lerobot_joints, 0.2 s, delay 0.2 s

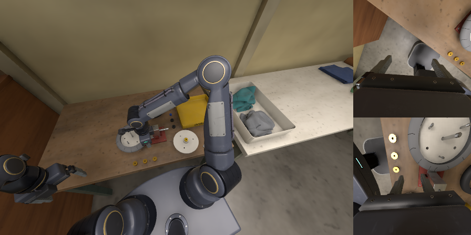R joints -8 44 39 110 -49 61 -10, 355 10 917, 0 0 -100, 100 -5 0, 46. L joints 0 -15 -17 129 -27 62 16, 252 337 991, 0 0 -100, 36 -93 0, 110. Torso joints 503. Base. Camera 40 -27 1508, 55 -23 -80, -38 -92 0
{"right_j1.pos": -8.2, "right_j2.pos": 43.9, "right_j3.pos": 39.1, "right_j4.pos": 110.4, "right_j5.pos": -48.8, "right_j6.pos": 60.6, "right_j7.pos": -10.2, "right_grip.pos": 42, "left_j1.pos": -0.1, "left_j2.pos": -14.5, "left_j3.pos": -17.2, "left_j4.pos": 128.5, "left_j5.pos": -26.8, "left_j6.pos": 61.6, "left_j7.pos": 16.1, "left_grip.pos": 100, "t1.pos": 503.4, "forward.pos": 0.0, "left.pos": 0.0, "turn_left.pos": 0.0}

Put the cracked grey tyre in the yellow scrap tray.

{"right_j1.pos": -18.9, "right_j2.pos": 54.7, "right_j3.pos": 36.8, "right_j4.pos": 97.2, "right_j5.pos": -49.6, "right_j6.pos": 63.5, "right_j7.pos": -8.3, "right_grip.pos": 42, "left_j1.pos": -0.1, "left_j2.pos": -14.5, "left_j3.pos": -17.3, "left_j4.pos": 128.5, "left_j5.pos": -26.8, "left_j6.pos": 61.6, "left_j7.pos": 16.0, "left_grip.pos": 100, "t1.pos": 503.4, "forward.pos": 0.0, "left.pos": 0.0, "turn_left.pos": 0.0}
